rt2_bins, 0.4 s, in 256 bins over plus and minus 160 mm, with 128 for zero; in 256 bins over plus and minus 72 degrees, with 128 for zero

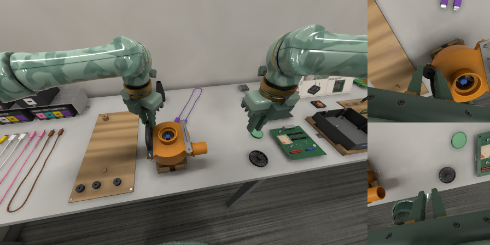R 441 -210 981, 0 -2 -100, 17 -99 2, 14. L 489 117 950, 0 0 -100, -47 -88 0, 23. Base. Head 0 48. Camera 179 0 1291, 67 0 -74, 0 -100 0

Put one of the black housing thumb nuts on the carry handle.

0 128 128 128 128 128 128 223 128 128 128 128 128 160 168 128 128 128 128 128
